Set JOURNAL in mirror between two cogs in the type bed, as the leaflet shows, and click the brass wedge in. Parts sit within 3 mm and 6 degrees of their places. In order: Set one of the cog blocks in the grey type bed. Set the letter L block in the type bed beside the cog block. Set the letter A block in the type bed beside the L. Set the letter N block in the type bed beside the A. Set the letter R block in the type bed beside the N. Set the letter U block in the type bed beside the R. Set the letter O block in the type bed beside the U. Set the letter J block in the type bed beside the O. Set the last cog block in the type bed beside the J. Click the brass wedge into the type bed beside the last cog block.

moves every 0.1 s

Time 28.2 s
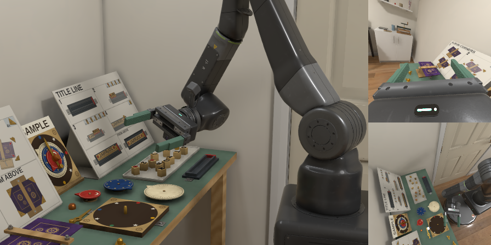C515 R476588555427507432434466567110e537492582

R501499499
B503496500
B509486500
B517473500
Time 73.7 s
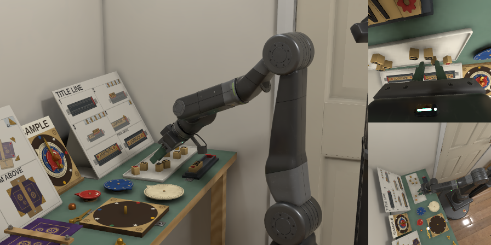C515 R477640661439574529457500410027e565545586

R501510500
R501506500
R500503499
hold
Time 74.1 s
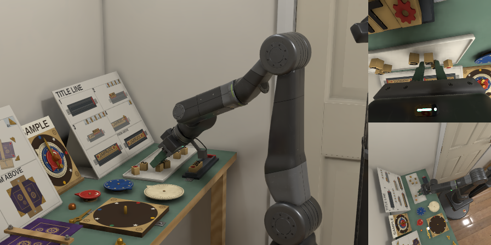C515 R477642661439574529457500410027e564545588

R500500500
R500500500500500500473
hold
hold
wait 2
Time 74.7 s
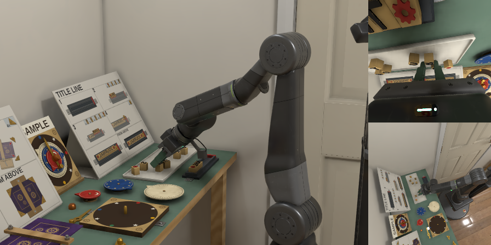C515 R477642661439574529457500410021e563545588

hold
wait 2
R500495500
R500491500
R501485499
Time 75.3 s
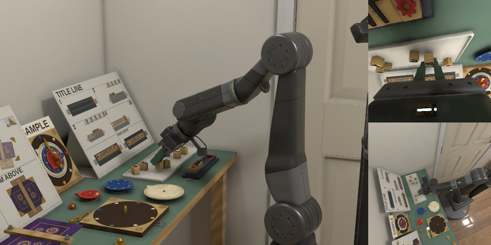C515 R477639661439574529457500410021e564545587

R501481499
R502482500500502500500
R505486501500506500500
R513491503500514500500
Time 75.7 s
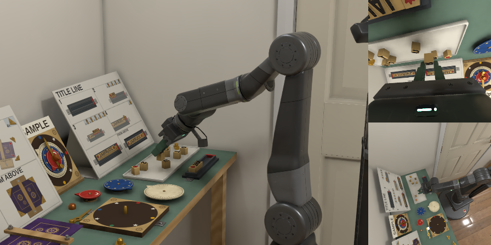C515 R479632662442574533451500413021e569544584

R520494505500522500500
R522497505500525500500
R522499505501525500500
R523500505501526500500
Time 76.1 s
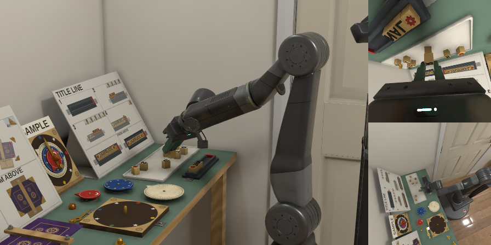C515 R489631664458574552422500437020e573544581

R526500506500530500500
R529499508500534501500
R531499508500536501500
R531500508500536500500
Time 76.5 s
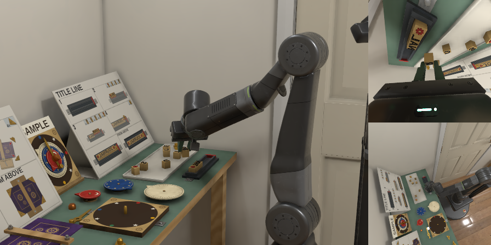C515 R502631667488574566401499484020e573544581

R530502508500535500500
R528505507500532500500
R523506505500526499500
R516505504500519499500
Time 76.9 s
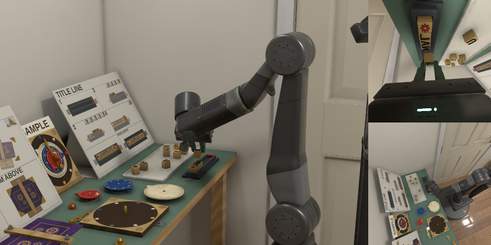C515 R513633670518574565404500527020e566544585

R509504502500511500500
R505502500500505500500
R502501500500502500500
R500500500
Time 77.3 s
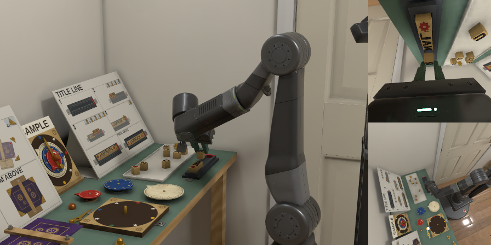C515 R515634671523574563406500534020e564545586

hold
hold
R500505499
R500510499
R500512500
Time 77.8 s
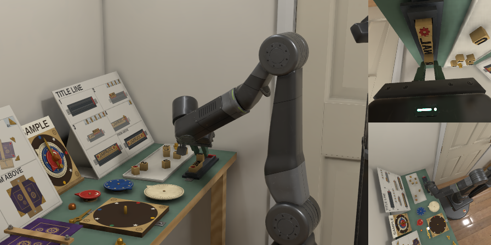C515 R515637671523574563406500534020e562545587

R500511500
R500510499
R500507498
R499505498
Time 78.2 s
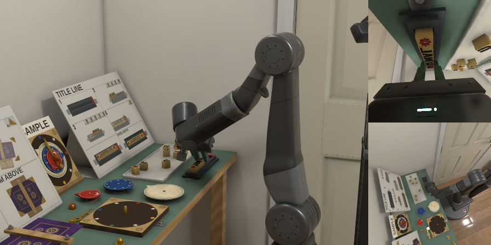C515 R515641670523574563406500534020e560545588

R499503498500500500515
hold
hold
hold
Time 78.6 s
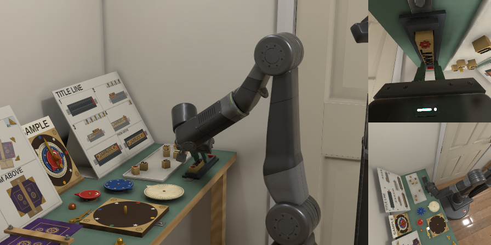C515 R515641670523574563406500534031e560545588

hold
hold
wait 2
R500496499
R500492499
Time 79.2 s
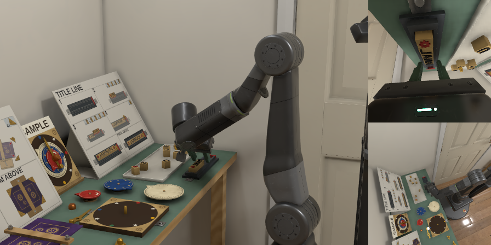C515 R514641670523574563406500534035e560545588

R501488500
R500485500
R498485499498498501500
R496487499496495501500
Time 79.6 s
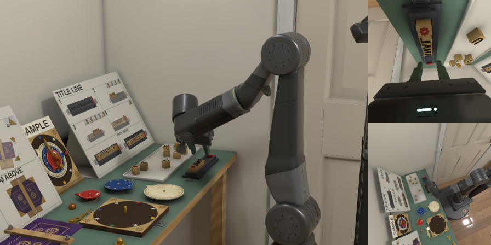C515 R514634670521576562405499532035e564545586

R489491499492489502500
R481496498487481503500
R475498497482475503500
R473498497479472501500
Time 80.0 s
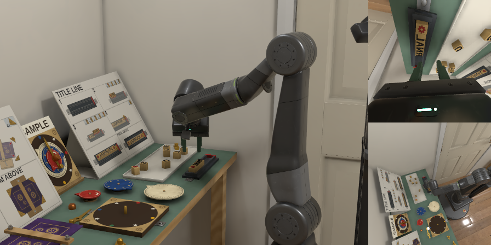C515 R505633669501589547400500502035e567544585

R471499497479471499500
R471500496479471497500
R472503496480472494500
R474505497482474493500
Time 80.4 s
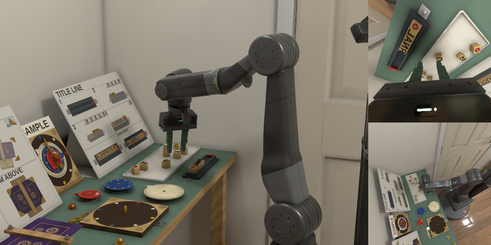C515 R492633667494599515409501459035e557546592

R478507498485478494500
R484507498489484494500
R492505498494490496500
R497502499498495498500
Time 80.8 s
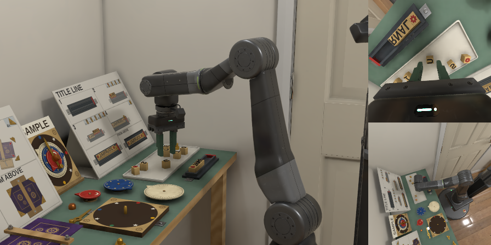C515 R486636667500600501420500440035e546549601

R499500499
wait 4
R501499499
hold
R501499499
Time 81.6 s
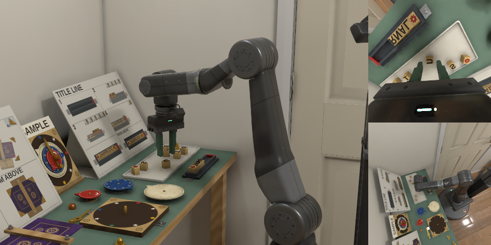C515 R486636667500600501420500440035e546550601

hold
hold
R501503499
R501507498
R501511499
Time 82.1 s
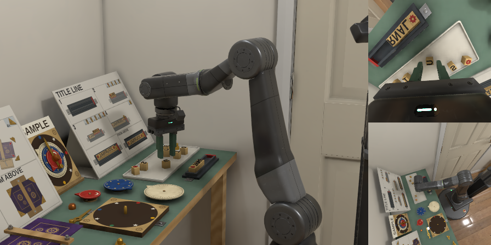C515 R486638666500600501420500440035e545550601

R501513499
R500512499
R500510499
R501506499
